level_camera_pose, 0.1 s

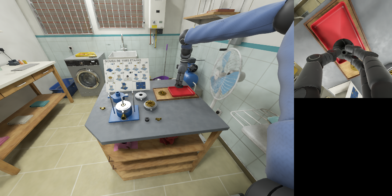R 287 399 783, 0 100 0, -45 0 -89, 9, tips 0 -17 176, 15 15 178, -15 14 178. Base. Head -12 36. Camera 506, 0 59 81, 100 0 0
R572600446500600500455500411009t500500500i500500500m500500500 B500500500 E500500

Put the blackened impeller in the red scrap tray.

R572601445500600500455500411000t500507497i500494498m500494498
